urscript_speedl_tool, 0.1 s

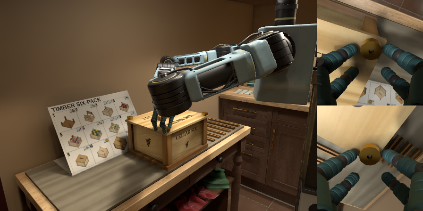R 44 334 1235, 2 100 8, -98 0 21, 33, tips 19 -25 131, 19 24 131, -19 24 131, -19 -24 131. L 6 335 872, -8 100 4, -44 0 -90, 32, tips 19 24 131, 19 -24 131, -19 -25 131, -19 24 131. Base. Camera 533, -1 27 96, 100 3 0

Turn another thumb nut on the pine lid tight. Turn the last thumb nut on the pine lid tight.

speedl(in_tool([0.000, 0.000, 0.000, 0.00, 0.00, 0.00]), a=5) # right
rq_move(181) # right
set_thumb([0.000, 0.000, 0.000]) # right
set_index([0.000, 0.000, 0.000]) # right
set_middle([0.000, 0.000, 0.000]) # right
set_ring([0.000, 0.000, 0.000]) # right
speedl(in_tool([0.000, 0.000, 0.000, 0.00, 0.00, -0.04]), a=5) # left
rq_move(181) # left
set_thumb([0.000, 0.000, 0.000]) # left
set_index([0.000, 0.000, 0.000]) # left
set_middle([0.000, 0.000, 0.000]) # left
set_ring([0.000, 0.000, 0.000]) # left
set_base([0.000, 0.000, 0.00])
